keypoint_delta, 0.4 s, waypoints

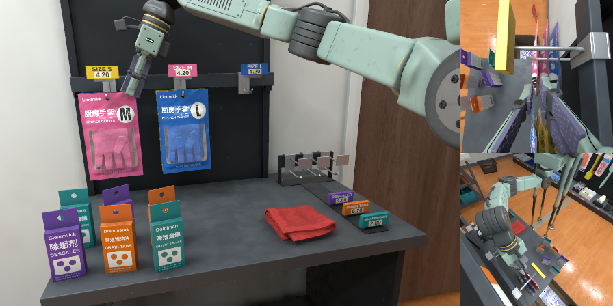R -239 43 779, -41 91 -9, -24 -2 97, 10. Base. Camera 1056, 0 26 97, 100 2 0

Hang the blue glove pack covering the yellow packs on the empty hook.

R546449511497501511495496519 B500500500
